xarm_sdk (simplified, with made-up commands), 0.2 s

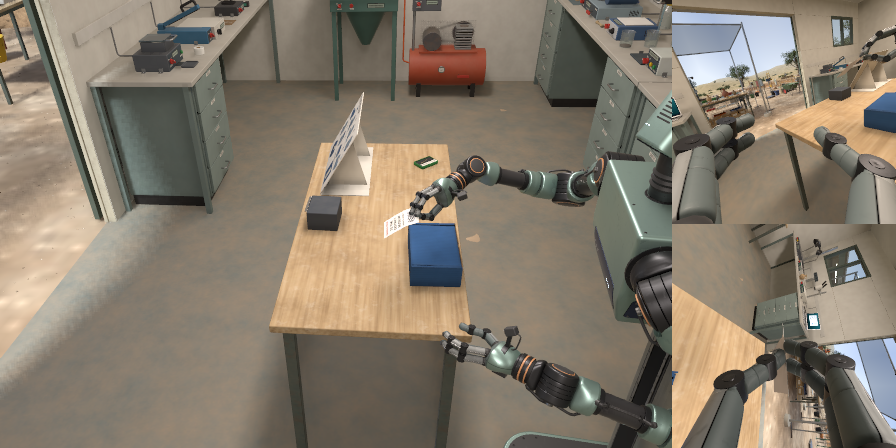R 564 -253 1070, 61 75 -25, 31 6 95, 0, tips 0 -5 145, 12 7 146, -12 7 146. L 435 145 1014, 88 -47 0, -45 -85 -27, 65, tips 0 42 145, 12 -40 147, -12 -41 146. Base. Camera 483 1099 1955, 19 -81 -56, -98 -21 -4
right.set_servo_cartesian([563.6, -253.3, 1070.3, 105.0, -11.4, 137.9])
right.set_gripper_position(0)
right.move_thumb(0.0, -5.3, 145.3)
right.move_index(11.5, 7.3, 146.3)
right.move_middle(-11.5, 7.4, 146.2)
left.set_servo_cartesian([435.5, 145.4, 1014.4, -89.5, -74.0, -118.8])
left.set_gripper_position(438)
left.move_thumb(0.0, 41.9, 145.2)
left.move_index(11.5, -40.0, 146.6)
left.move_middle(-11.5, -40.5, 146.4)
base.move(0.0, 0.0, 0.0)

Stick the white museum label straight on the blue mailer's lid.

right.set_servo_cartesian([564.2, -252.5, 1070.0, 105.1, -11.4, 137.9])
right.move_thumb(0.0, 4.9, 140.7)
right.move_index(11.5, -2.4, 142.2)
right.move_middle(-11.5, -2.2, 142.1)
left.set_servo_cartesian([436.0, 146.0, 1013.9, -89.4, -74.2, -118.9])
left.set_gripper_position(439)
left.move_thumb(0.0, 41.2, 145.4)
left.move_index(11.5, -40.0, 146.7)
left.move_middle(-11.5, -40.8, 146.5)
base.move(-23.7, -44.9, 0.1)
